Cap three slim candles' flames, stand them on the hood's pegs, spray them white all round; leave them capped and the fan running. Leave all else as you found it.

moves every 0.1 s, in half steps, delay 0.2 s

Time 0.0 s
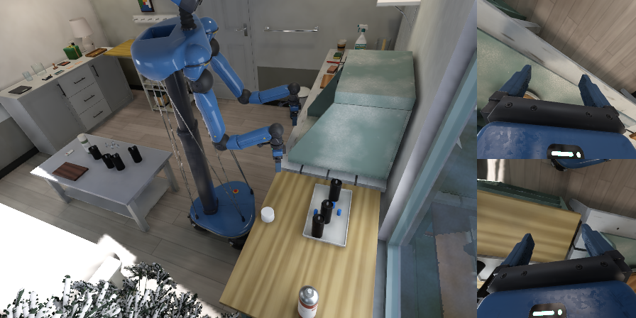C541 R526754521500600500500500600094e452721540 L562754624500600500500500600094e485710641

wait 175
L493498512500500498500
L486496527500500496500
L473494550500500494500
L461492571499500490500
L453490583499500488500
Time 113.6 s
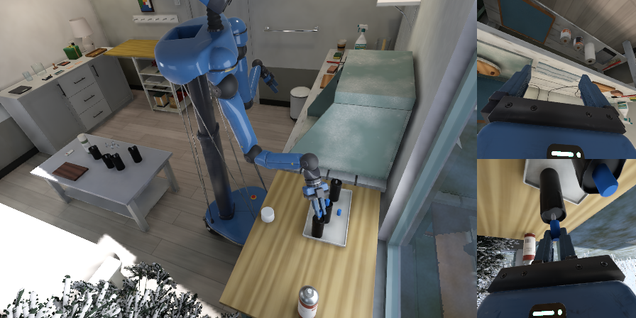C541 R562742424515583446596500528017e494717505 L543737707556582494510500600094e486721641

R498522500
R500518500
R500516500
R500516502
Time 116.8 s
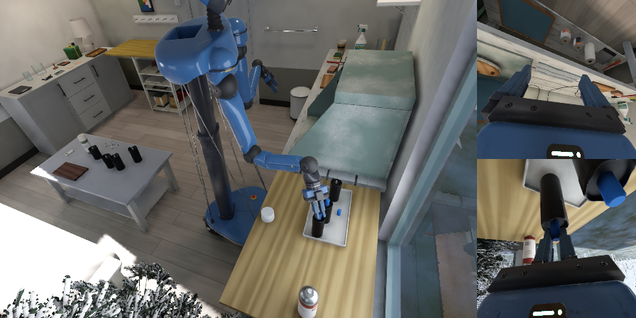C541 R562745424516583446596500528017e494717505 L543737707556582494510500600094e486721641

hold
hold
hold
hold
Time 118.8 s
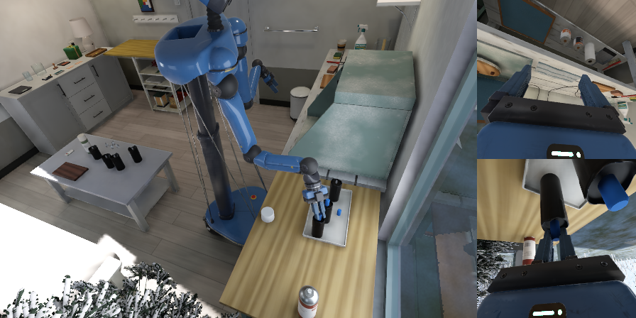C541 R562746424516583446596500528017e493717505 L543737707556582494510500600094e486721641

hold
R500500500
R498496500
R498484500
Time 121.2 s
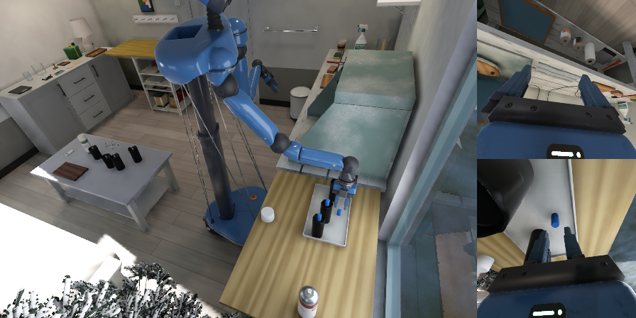C541 R593765451490597478590500457031e527698497 L543737707556582494510500600094e486721641

hold
hold
hold
hold
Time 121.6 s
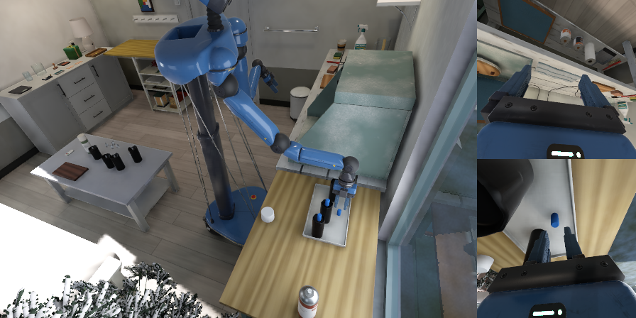C541 R593765451490597478590500457031e527698497 L543737707556582494510500600094e486721641

hold
hold
hold
hold
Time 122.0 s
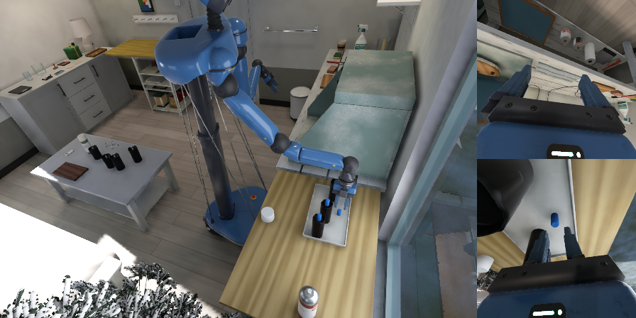C541 R593765451490597478590500457031e527698497 L543737707556582494510500600094e486721641

hold
hold
hold
hold
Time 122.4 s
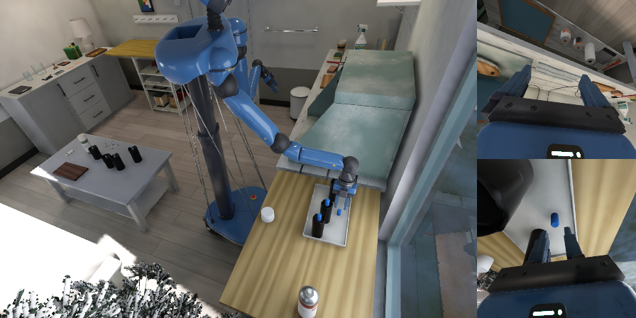C541 R593765451490597478590500457031e527698497 L543737707556582494510500600094e486721641

hold
hold
hold
hold
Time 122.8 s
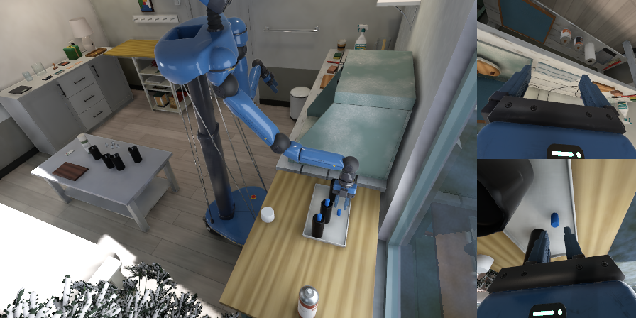C541 R593765451490597478590500457031e527698497 L543737707556582494510500600094e486721641

hold
hold
hold
hold
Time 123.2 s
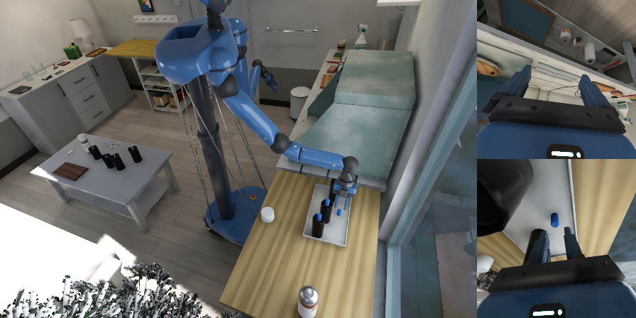C541 R593765451490597478590500457031e527698497 L543737707556582494510500600094e486721641

hold
hold
hold
hold
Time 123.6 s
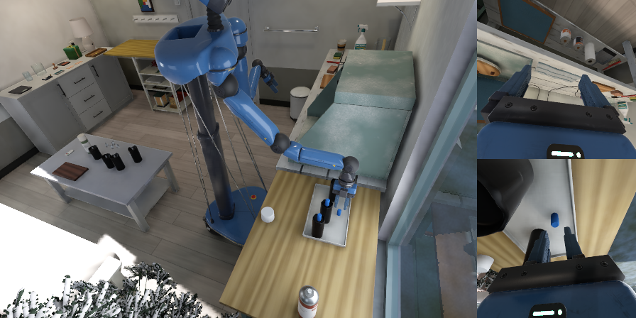C541 R593765451490597478590500457031e527698497 L543737707556582494510500600094e486721641

hold
hold
R500510498500500500497
R498522498500500500497
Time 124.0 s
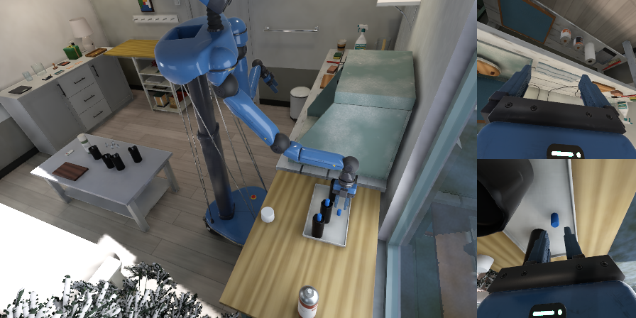C541 R593765451490597478590500457031e527698497 L543737707556582494510500600094e486721641

R498534498
R498542500
R500536500
R500526500
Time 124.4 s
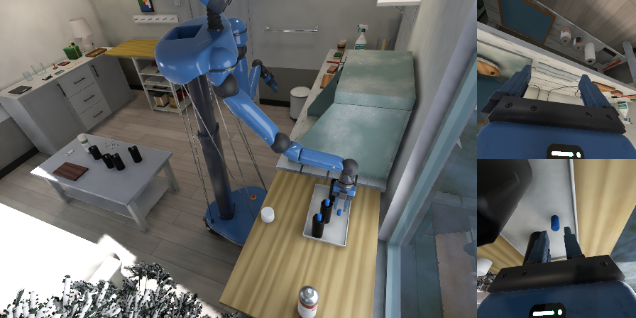C541 R593771450490597478590500457028e529696497 L543737707556582494510500600094e486721641

R500514500
R500506500
R500502500500500500497
hold
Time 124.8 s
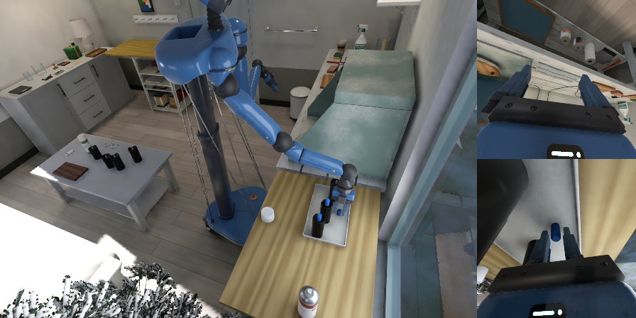C541 R593776450490597478590500457028e530694496 L543737707556582494510500600094e486721641

hold
R500498500500500500481
hold
R500500500
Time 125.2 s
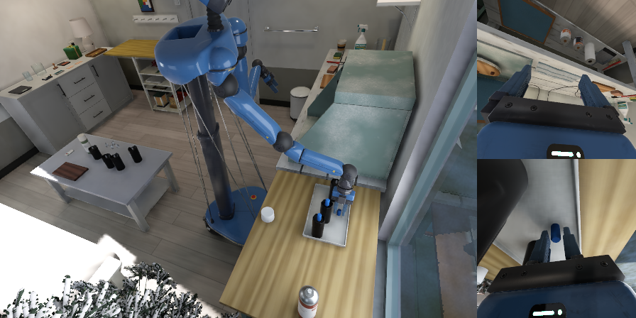C541 R593776450490597478590500457025e530694496 L543737707556582494510500600094e486721641

hold
hold
hold
hold
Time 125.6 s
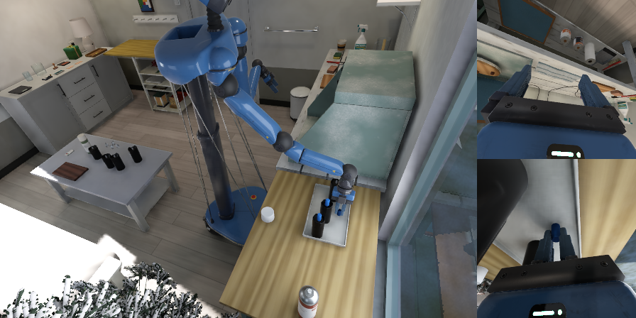C541 R593776450490597478590500457017e530694496 L543737707556582494510500600094e486721641

hold
hold
hold
hold
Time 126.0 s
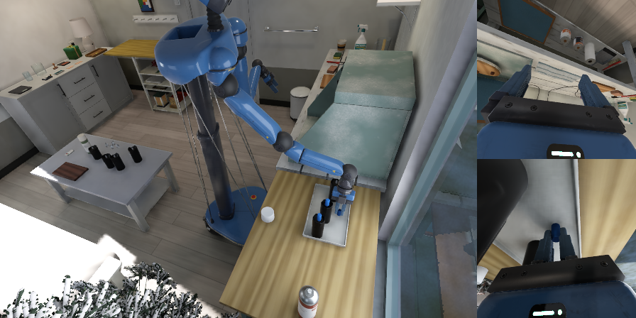C541 R593776450490597478590500457017e530694496 L543737707556582494510500600094e486721641

hold
hold
hold
hold
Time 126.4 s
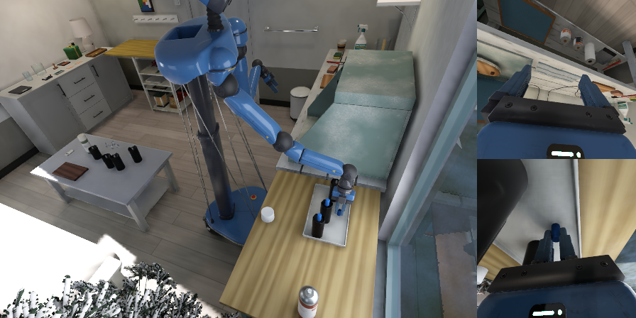C541 R593776450490597478590500457017e530694496 L543737707556582494510500600094e486721641

hold
hold
hold
hold
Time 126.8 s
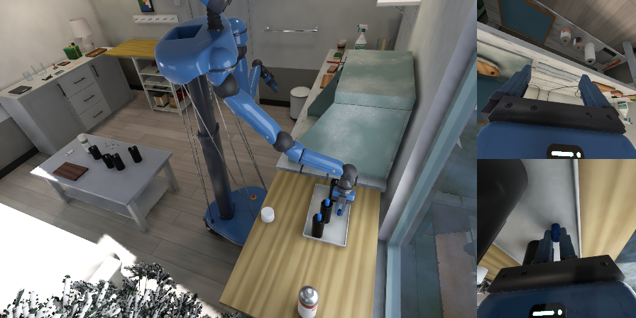C541 R593776450490597478590500457017e530694496 L543737707556582494510500600094e486721641

hold
R498488500
R500472502500498500500
R503452506500494500500
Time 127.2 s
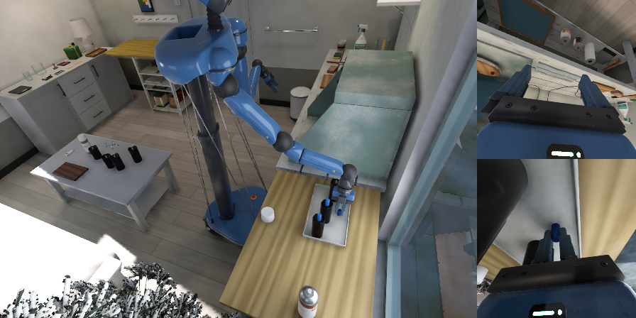C541 R593776450489597478590500457017e530695496 L543737707556582494510500600094e486721641

R504438510500488500500
R505438519500478502500
R508440525500472502500
R509440529498468500500
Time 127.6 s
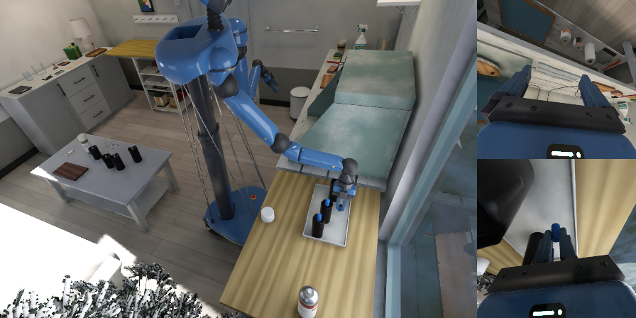C541 R593765452491597477593500464017e526699499 L543737707556582494510500600094e486721641

R509438531500466500500
R505432532500466502500
R501428532500466502500
R498432537500466500500
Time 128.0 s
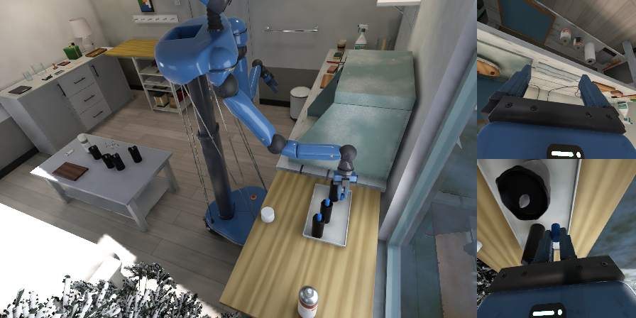C541 R595751459497597475599500488017e523703503 L543737707556583494510500600094e486721641

R497440541500468500500
R494458550500470500500
R492476552500472500500
R491494544500478502500
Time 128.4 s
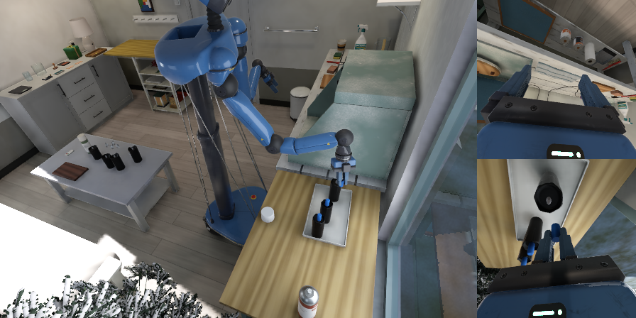C541 R595737467504597475599500514017e520705507 L543737707556582494510500600094e486721641

R493504530500488502500
R496504515502494500500
hold
hold
